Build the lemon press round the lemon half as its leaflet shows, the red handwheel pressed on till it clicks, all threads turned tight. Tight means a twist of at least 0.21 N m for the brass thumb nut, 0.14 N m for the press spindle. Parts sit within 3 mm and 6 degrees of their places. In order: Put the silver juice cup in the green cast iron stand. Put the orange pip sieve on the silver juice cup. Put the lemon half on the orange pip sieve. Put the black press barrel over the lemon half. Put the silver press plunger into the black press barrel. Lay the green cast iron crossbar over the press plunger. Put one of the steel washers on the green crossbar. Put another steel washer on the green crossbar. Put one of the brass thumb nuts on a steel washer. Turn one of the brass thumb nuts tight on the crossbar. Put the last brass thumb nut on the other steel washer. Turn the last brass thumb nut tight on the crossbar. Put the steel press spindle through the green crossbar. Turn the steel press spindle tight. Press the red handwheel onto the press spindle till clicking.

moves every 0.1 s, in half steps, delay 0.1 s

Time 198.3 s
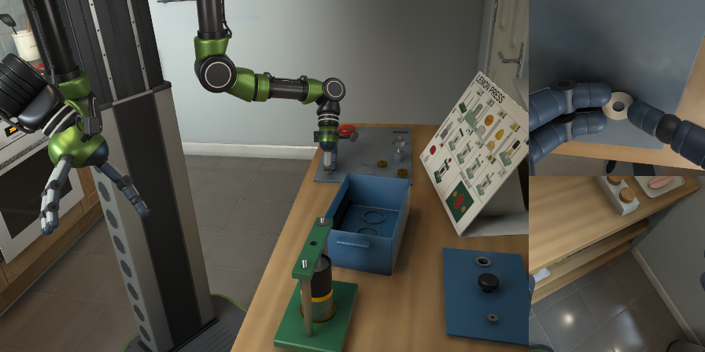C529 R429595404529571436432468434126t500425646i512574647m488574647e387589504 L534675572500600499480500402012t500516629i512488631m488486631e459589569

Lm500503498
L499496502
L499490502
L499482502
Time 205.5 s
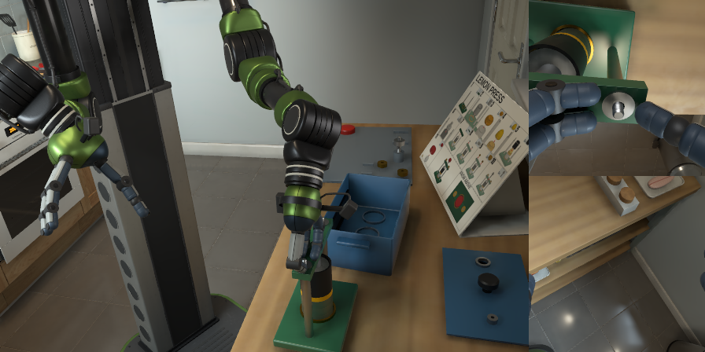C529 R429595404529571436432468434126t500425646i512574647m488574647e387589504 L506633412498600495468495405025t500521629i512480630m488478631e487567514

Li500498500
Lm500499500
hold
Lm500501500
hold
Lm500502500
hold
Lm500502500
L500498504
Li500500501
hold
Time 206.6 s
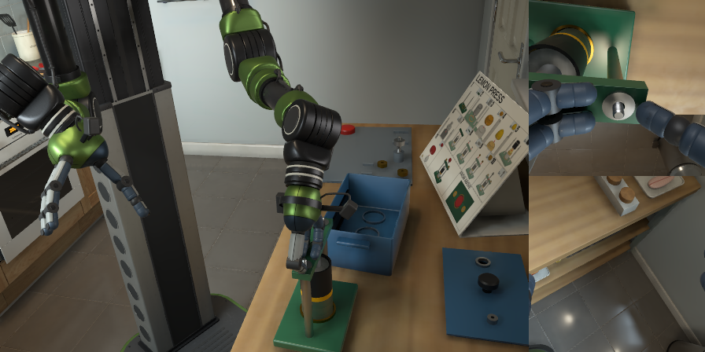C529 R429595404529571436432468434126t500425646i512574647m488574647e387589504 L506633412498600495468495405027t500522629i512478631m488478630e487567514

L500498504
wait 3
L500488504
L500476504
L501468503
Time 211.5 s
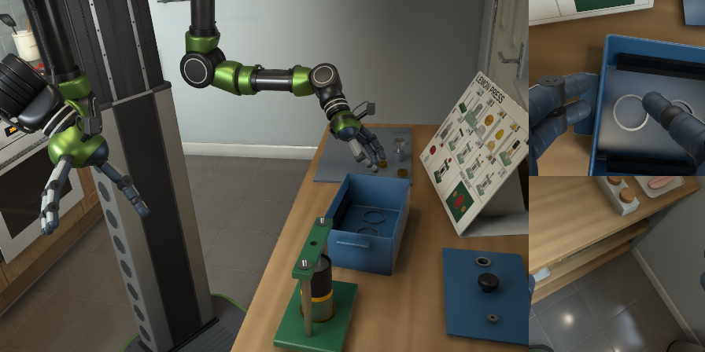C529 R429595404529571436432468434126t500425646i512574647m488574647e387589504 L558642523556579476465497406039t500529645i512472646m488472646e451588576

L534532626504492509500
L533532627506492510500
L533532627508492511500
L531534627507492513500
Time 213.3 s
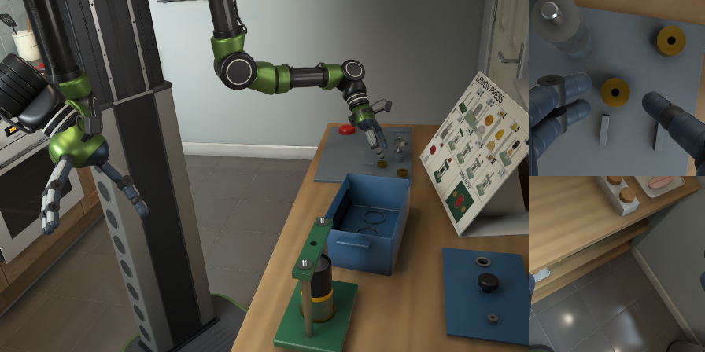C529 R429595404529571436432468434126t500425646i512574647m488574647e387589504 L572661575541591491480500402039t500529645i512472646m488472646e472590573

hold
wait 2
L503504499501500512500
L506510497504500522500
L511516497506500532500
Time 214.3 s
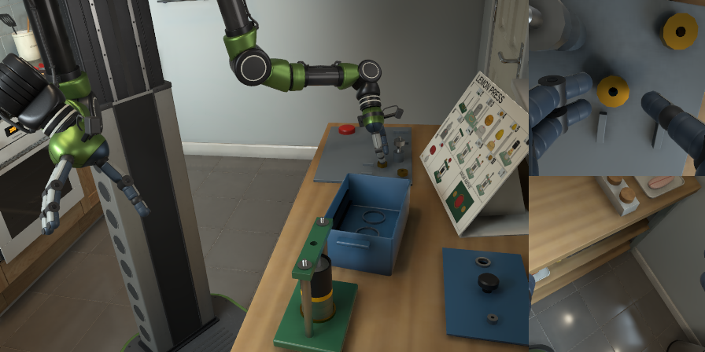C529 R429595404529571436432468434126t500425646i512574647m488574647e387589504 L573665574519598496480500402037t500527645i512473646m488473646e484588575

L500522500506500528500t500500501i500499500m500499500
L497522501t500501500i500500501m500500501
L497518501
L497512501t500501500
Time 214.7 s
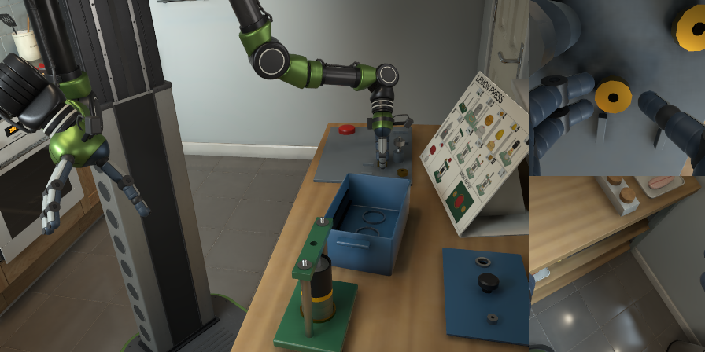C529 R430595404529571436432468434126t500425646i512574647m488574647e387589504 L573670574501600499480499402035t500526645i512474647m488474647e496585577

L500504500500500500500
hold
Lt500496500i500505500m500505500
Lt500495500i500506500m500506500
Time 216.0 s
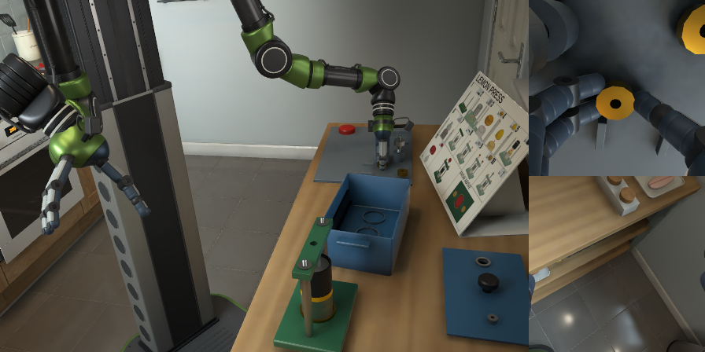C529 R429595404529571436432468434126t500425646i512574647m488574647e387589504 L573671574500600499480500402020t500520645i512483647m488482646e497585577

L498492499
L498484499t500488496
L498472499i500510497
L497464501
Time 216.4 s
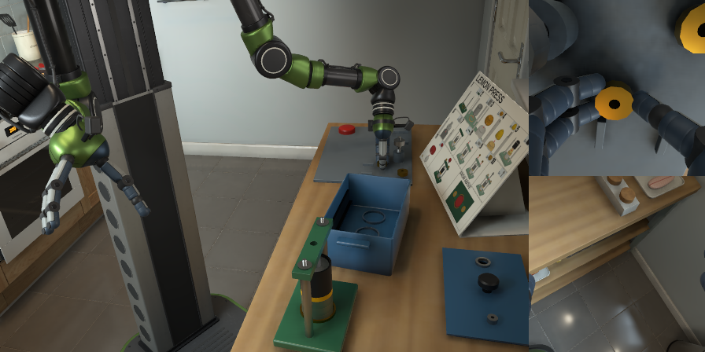C529 R429595404529571436432468434126t500425646i512574647m488574647e387589504 L573670574501600499480499402020t500519645i512483646m488482647e496585577

L499464502
L497470501
L497482501
hold
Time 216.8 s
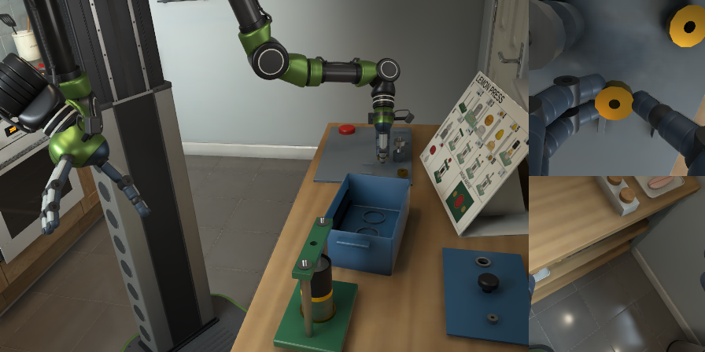C529 R429595404529571436432468434126t500425646i512574647m488574647e387589504 L573665574501600499480499402020t500519645i512483647m488482647e495586577

hold
hold
L496482495500498500500
L492464485500496500500
L482450461500494500500
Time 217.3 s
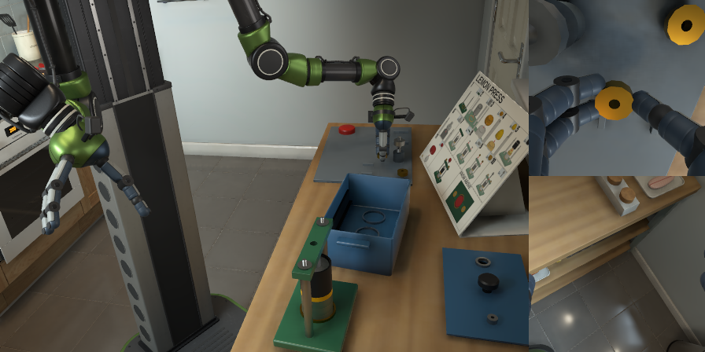C529 R429595404529571436432468434126t500425646i512574647m488574647e387589504 L573663574500600499480499402020t500519645i512483647m488482647e494586576

L470444435500494500500
L458448411502492501500
L453454395502492501500
L451460387500492500500
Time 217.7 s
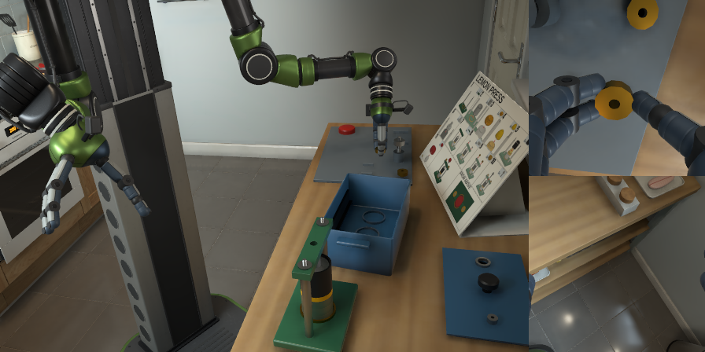C529 R429594404529571436432468434126t500425646i512574647m488574647e387589504 L569654564500600500484500401020t500519645i512483647m488482647e486588573

L449462386498494499500
L449462386498494499500
L449462386500492500500
L449462386500492500500
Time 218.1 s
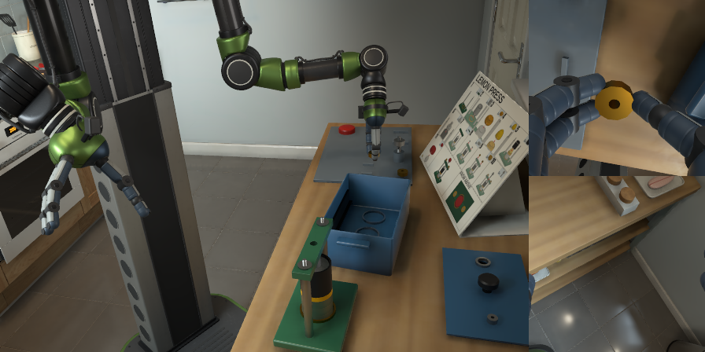C529 R429595404529571436432468434126t500425646i512574647m488574647e387589504 L560648544501600501488501401020t500519645i512483647m488482647e476589571

L451460387500492500500
L451458387497492501500
L451458387497492501500
L450460388497492501500
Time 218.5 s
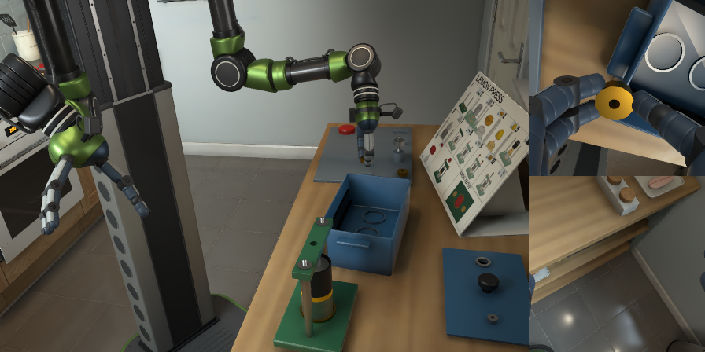C529 R429595404529571436432468434126t500425646i512574647m488574647e387589504 L552641523501600502493502400020t500519645i512483647m488482647e472590570

L450460388500492500500
L450458388500492500500
L451458387500492500500
L451456387498492499500
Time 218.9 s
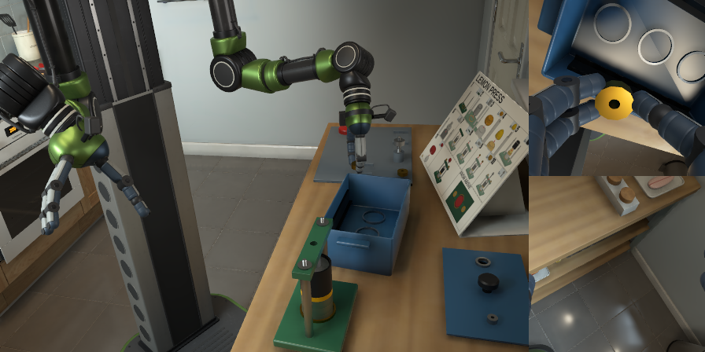C529 R429595404529571436432468434126t500425646i512574647m488574647e387589504 L542633501500600502499502400020t500519645i512483647m488482647e474589567

L451458387497492501500
L451456387499492502500
L451458389499494502500
L451456389500494500500
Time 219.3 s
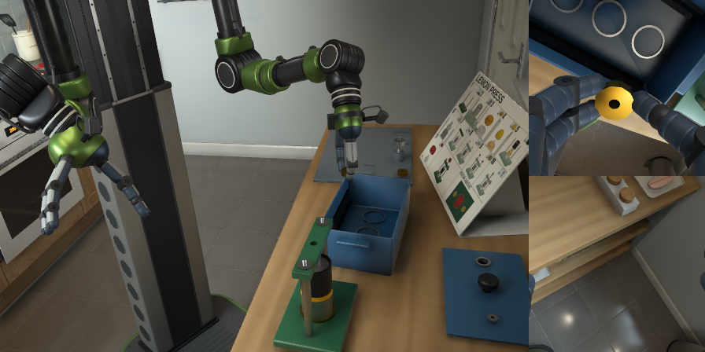C529 R429595404529571436432468434126t500425646i512574647m488574647e387589504 L534627483500600502503502400020t500519645i512483647m488482647e477589562

L451456389500494500500
L450452388500492500500
L451454389500492500500
L453460395498492499500
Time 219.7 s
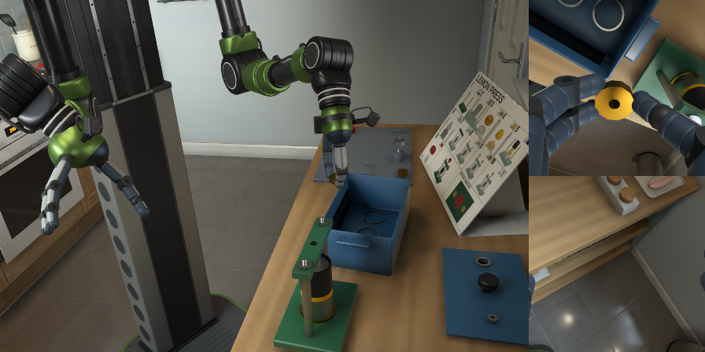C529 R429595404529571436432468434126t500425646i512574647m488574647e387589504 L525619463500600503507503400020t500519645i512483647m488482647e481586550

L458470406497492501500
L467488429499492502500
L478504455500492500500
L489510478
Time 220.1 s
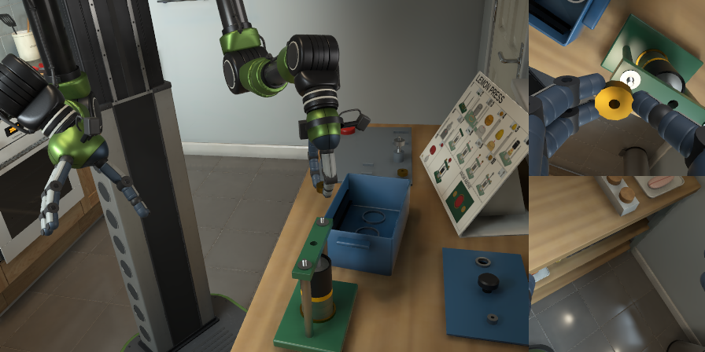C529 R429595404529571436432468434126t500425646i512574647m488574647e387589504 L518614445499600503512503401020t500519645i512483647m488482647e483582538

hold
hold
L501498503
hold
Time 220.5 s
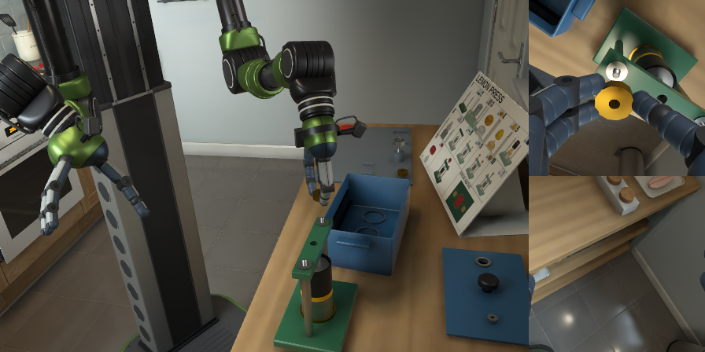C529 R429595404529571436432468434126t500425646i512574647m488574647e387589504 L516615442500600503514503401020t500519645i512483647m488482647e483581536

hold
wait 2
L500496504t500489497m500511496
hold
hold
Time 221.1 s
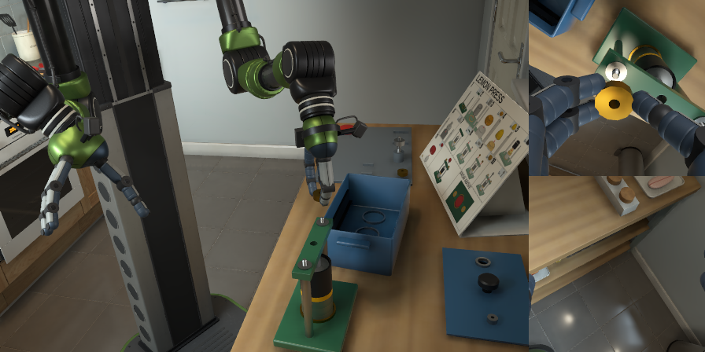C529 R429595404529571436432468434126t500425646i512574647m488574647e387589504 L517615442500600503514503401020t500519645i512483647m488482647e483581536

hold
L501516503
L501530503498500499500
L500540504
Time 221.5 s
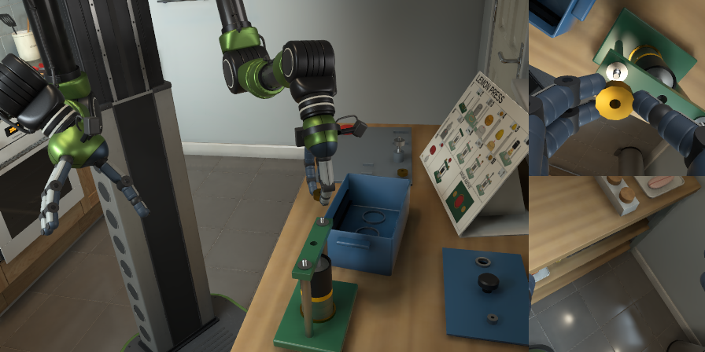C529 R429595404529571436432468434126t500425646i512574647m488574647e387589504 L517616442500600503514503401020t500519645i512483647m488482646e483581536

L498538504496500498500
L498534504
L498528504
L499522502
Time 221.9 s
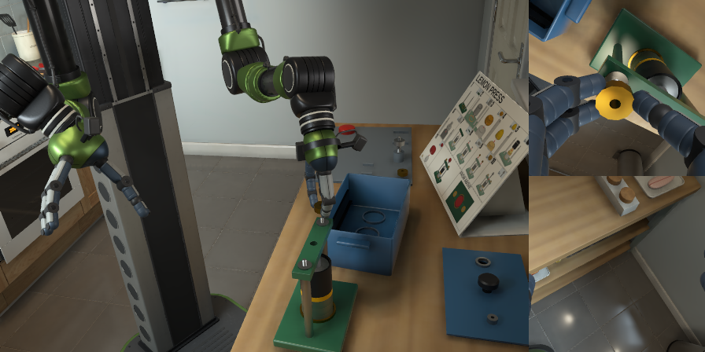C529 R429595404529571436432468434126t500425646i512574647m488574647e387589504 L517623442500600502514502401020t500519645i512483647m488482646e482582538

L499520502
hold
hold
hold
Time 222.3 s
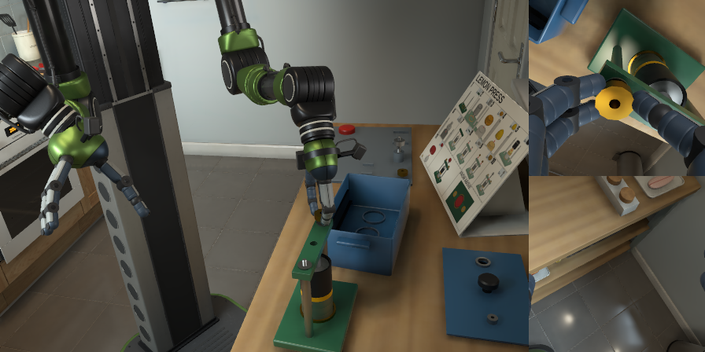C529 R429595404529571436432468434126t500425646i512574647m488574647e387589504 L517627442500600502514502401019t500519645i512483647m488482646e482583539

L499500502501546498500
L498500504501592498500t500491497i500508497m500509497
L499500502500626500500t500492497m500508497
L499500502499634502500i500507498m500507498
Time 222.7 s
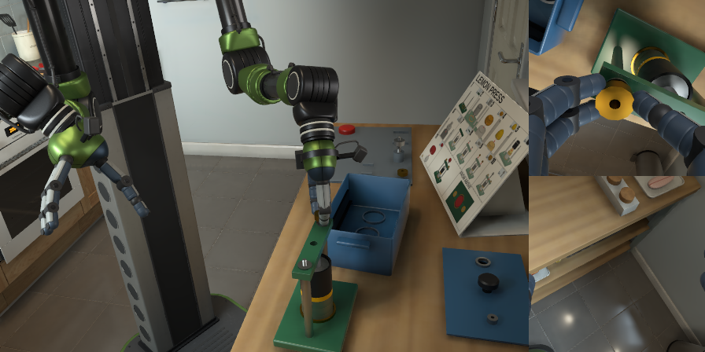C529 R429595404529571436432468434126t500425646i512574647m488574647e387589504 L517627443502600502492502400020t500519645i512483647m488482646e483582538

L498500504499636502500t500492498
L498500504499636502500t500491497i500508497m500508497
L498500504499638502500t500489497m500509497
L498500504501630503500t500492498i500506498m500507498
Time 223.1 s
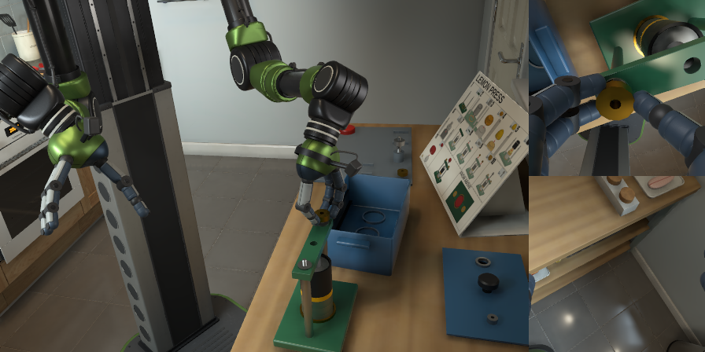C529 R429595404529571436432468434126t500425646i512574647m488574647e387589504 L516627442503600500422502438020t500520645i512483647m488482646e489577530

L498498504501592503500t500497499i500502499m500502499
Lt500501500i500499500m500499500
Lt500502500i500498500m500498500
Lt500504500i500497500m500497500
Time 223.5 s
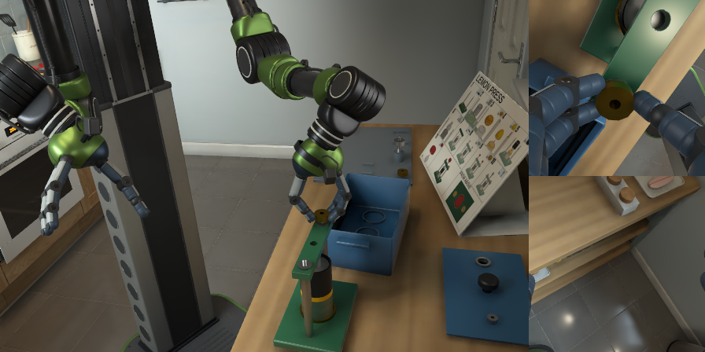C529 R429595404529571436432468434126t500425646i512574647m488574647e387589504 L516627443501600498400501493021t500520645i512482646m488481646e494571522

Li500497500m500497500
Li500497500m500497500
Li500497500
hold
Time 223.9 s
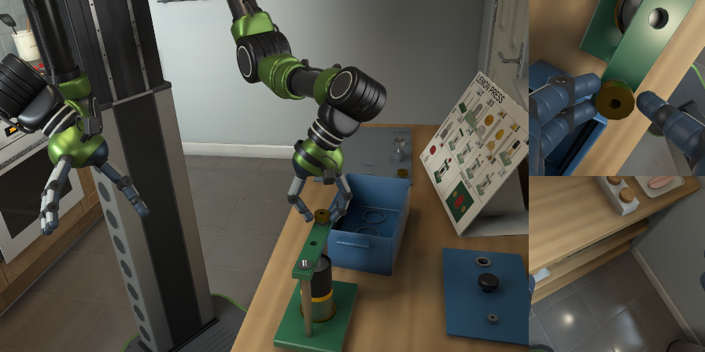C529 R429595404529571436432468434126t500425646i512574647m488574647e387589504 L516627443501600499400501494029t500524645i512478647m488477646e494571522

Li500498500
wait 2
L501500503499456502500
L501498503501410503500
L500498504501376503500
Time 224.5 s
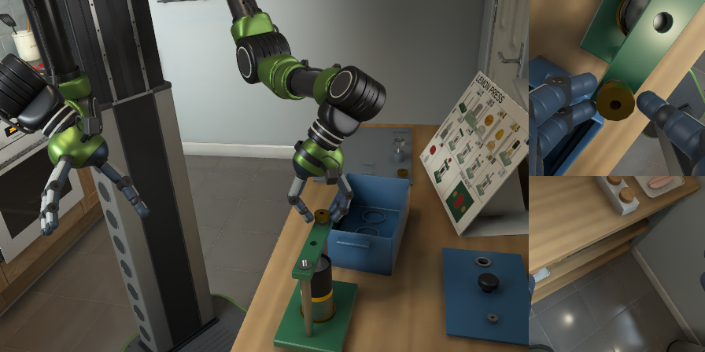C529 R429595404529571436432468434126t500425646i512574647m488574647e387589504 L516627442501600499402501481030t500524645i512477647m488477646e493571522

L498496504499368502500
L498498504497366501500
L499498502498366499500
L500498500498366499500t500496499i500504499m500503499
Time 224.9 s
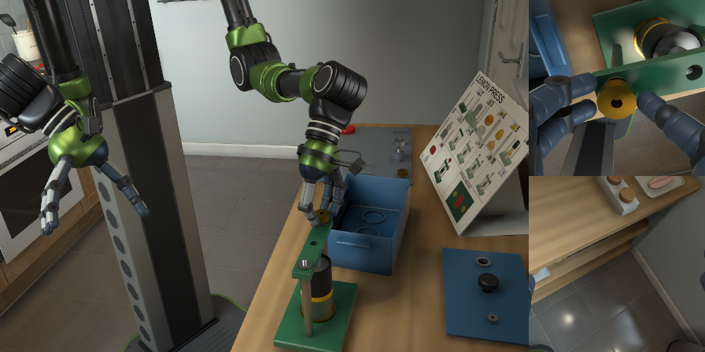C529 R429595404529571436432468434126t500425646i512574647m488574647e387589504 L516627443500600501446500416030t500524645i512476647m488477646e488579533

L501498498496382498500t500497500i500503500m500503500
L500498500496458498500t500496500i500505500m500504500
L497498501498544499500t500496499i500504499m500504499
L498500504500606500500t500486494i500511496m500511496
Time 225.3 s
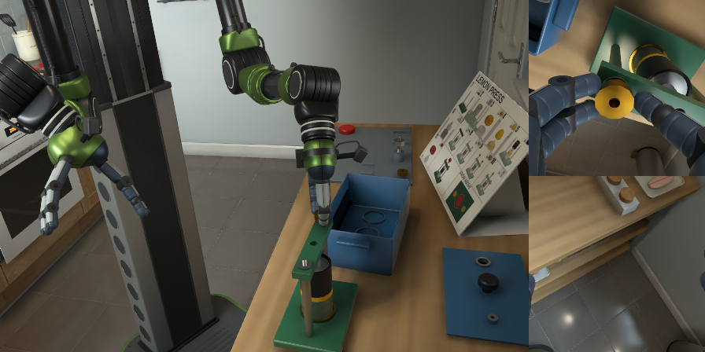C529 R429595404529571436432468434126t500425646i512574647m488574647e387589504 L516627442500600500495500400024t500521645i512480647m488480646e482583539

L499500502498628499500t500479491i500516494m500516494
L499498502498634499500i500514495
L498496504497636501500t500483493m500513496
L500496504499636502500t500486495i500510497m500510497
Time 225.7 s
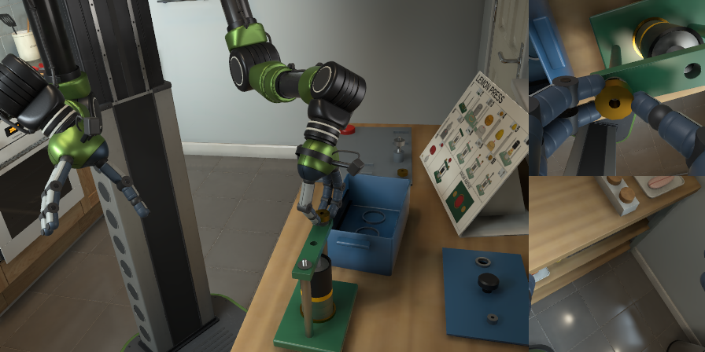C529 R429595404529571436432468434126t500425646i512574647m488574647e387589504 L516627443501600500428501431019t500518644i512483645m488482645e488579533

L500496504501620503500t500491497i500507498m500507498
L501496503501544503500t500497499i500502499m500502499
L500498500502458501500t500501500i500499500m500499500
L502498501500396500500t500502500i500498500m500498500
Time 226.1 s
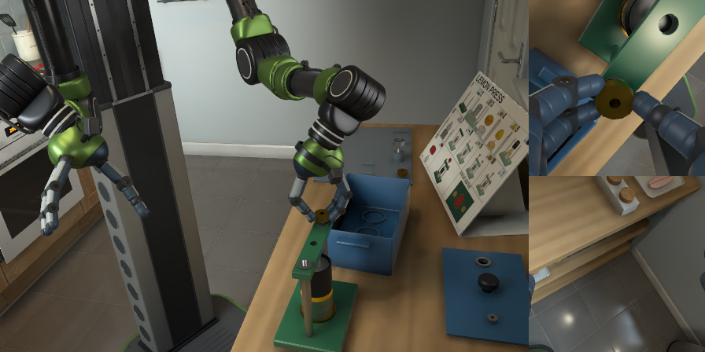C529 R429595404529571436432468434126t500425646i512574647m488574647e387589504 L516627443500600499403500476021t500519644i512482645m488481646e493572524

L501498503500372500500
L500498504497366501500
L499498502498366499500t500502501i500498501m500499501
L502498501498366499500t500501501i500498501m500498501
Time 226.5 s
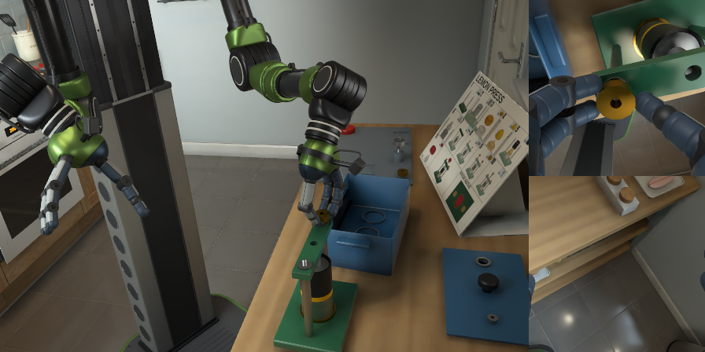C529 R429595404529571436432468434126t500425646i512574647m488574647e387589504 L516627443500600500446500416025t500522644i512480646m488480646e488579533

L500498500498382499500t500498500i500501500m500502500
L500498500498458499500t500487496i500510497m500510497
L496500503498544499500t500498500i500502500m500503500
L498500504500606500500t500494498i500505499m500505499
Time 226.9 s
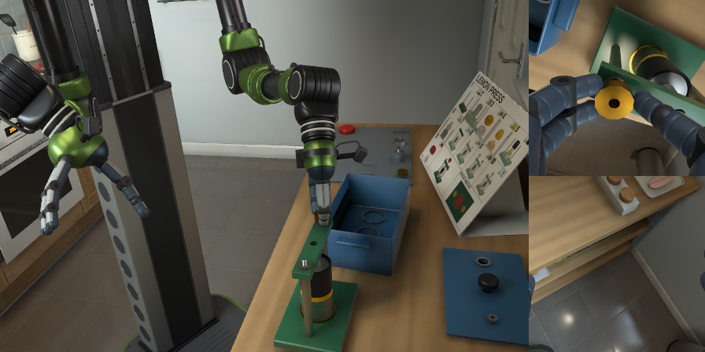C529 R429595404529571436432468434126t500425646i512574647m488574647e387589504 L516627442500600500495500400022t500520644i512481646m488481646e482583539

L498498504500628500500t500484494i500512496m500512496
L498500504499634502500t500476489i500518493m500517493
L498498504499636502500t500480491i500515494m500514494
L498498504499636502500t500485494i500512496m500511496
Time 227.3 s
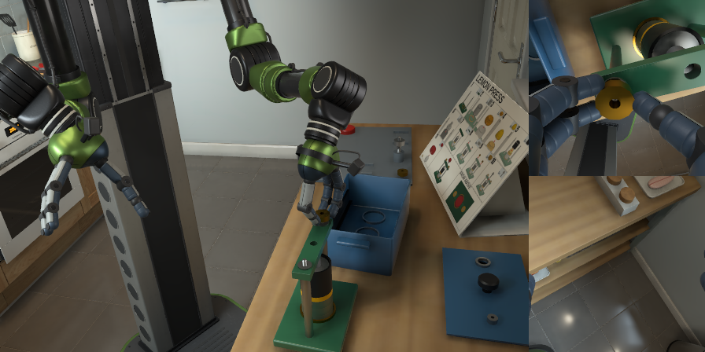C529 R429595404529571436432468434126t500425646i512574647m488574647e387589504 L516627443501600500428500431020t500519644i512482646m488483645e488579533

L498498504499620502500t500490497i500508498m500507498
L498498504499544502500t500497499i500503499m500502499
L501498503501458503500t500501500i500499500m500499500
L501498503502394501500t500502500i500498500m500498500
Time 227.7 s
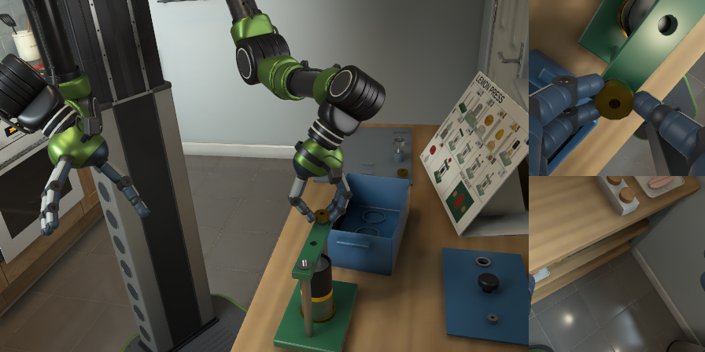C529 R429595404529571436432468434126t500425646i512574647m488574647e387589504 L516627443500600499403500477022t500520644i512481646m488481646e493573524

L501498503502372501500m500499500
L499498502500366500500
L499498502498366499500t500502501m500499501
L500498500498366499500t500501501i500498501m500498501
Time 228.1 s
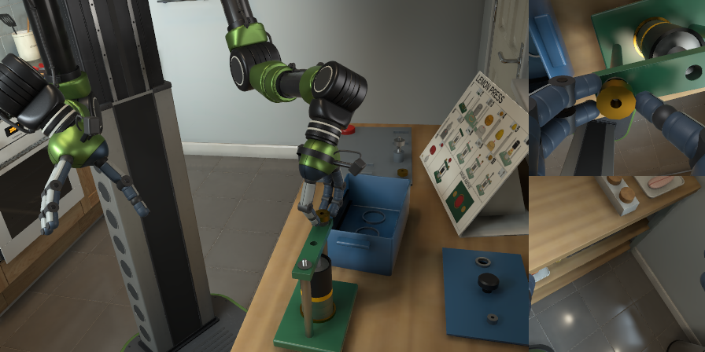C529 R429595404529571436432468434126t500425646i512574647m488574647e387589504 L516627443500600501445501416025t500522644i512480646m488480646e488579533

L500498500496382498500t500502501i500502501m500502501
L500498500496456498500t500494499i500505499m500505499
L499500502498544499500t500483494i500513496m500513496
L498500504500606500500t500498499i500502499m500502499
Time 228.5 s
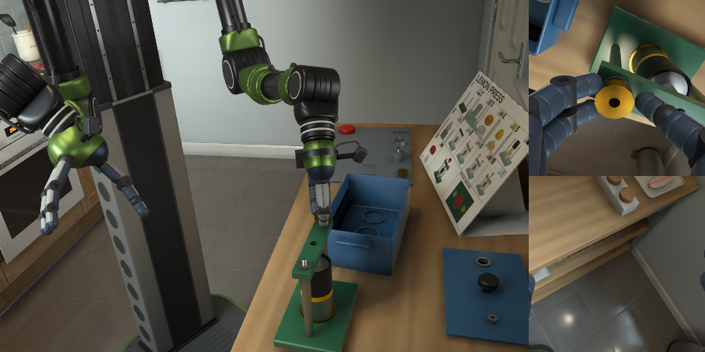C529 R429595404529571436432468434126t500425646i512574647m488574647e387589504 L516627443500600500495500400023t500521645i512481647m488481647e482583539

L499498502500630500500t500493498i500507498m500507498
L499498502497634501500t500488495i500511496m500511496
L499498502497636501500t500489496i500509497m500509497
L498498504499636502500t500497499i500502499m500502499
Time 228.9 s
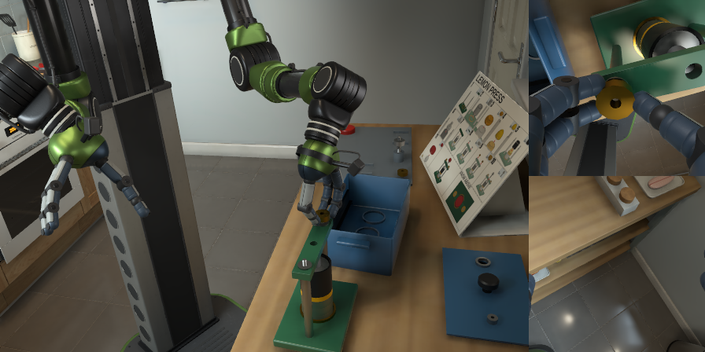C529 R429595404529571436432468434126t500425646i512574647m488574647e387589504 L516627443501600500428500430019t500519644i512483646m488483646e488579533

L498496504499630502500t500502500i500498500m500498500
L498496504501592503500t500503500i500497500m500497500
Li500497500m500497500
hold
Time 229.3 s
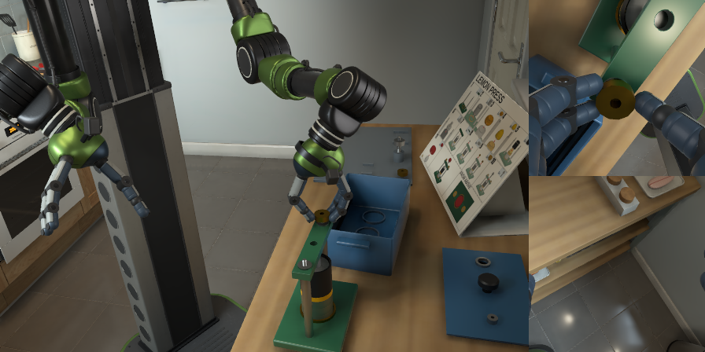C529 R429595404529571436432468434126t500425646i512574647m488574647e387589504 L516627443500600499400500491025t500522644i512480646m488480646e494572523

L498498504
Lt500499500
L499498502500494500500
L499498502500456500500
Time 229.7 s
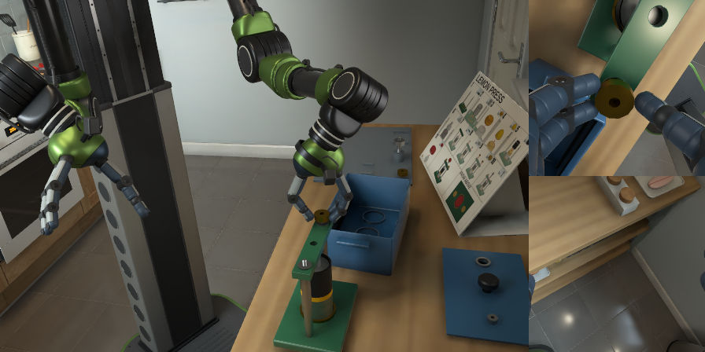C529 R429595404529571436432468434126t500425646i512574647m488574647e387589504 L516627443499600500400499494026t500522644i512479646m488479646e494571521

L500498500500412500500
L499500502500380500500
L501498503498368499500t500501500i500499500m500499500
L500498504498366499500
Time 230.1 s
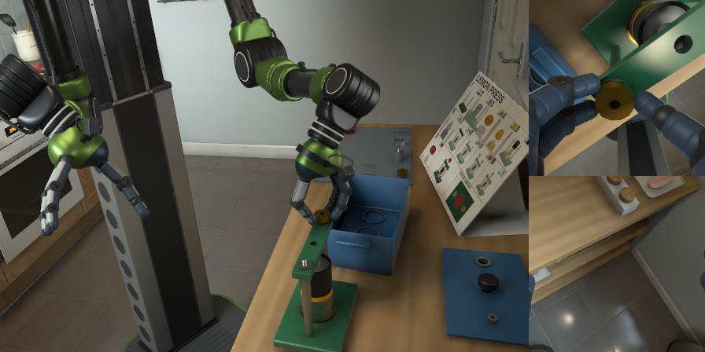C529 R429595404529571436432468434126t500425646i512574647m488574647e387589504 L516627442500600500423500437026t500522644i512479646m488479646e490577530

L501498503498366499500t500503501
L500498500498366499500t500498500i500503500m500503500
L500498500498380499500t500491498i500507498m500507498
L500498500496456498500t500497501i500503501m500503501
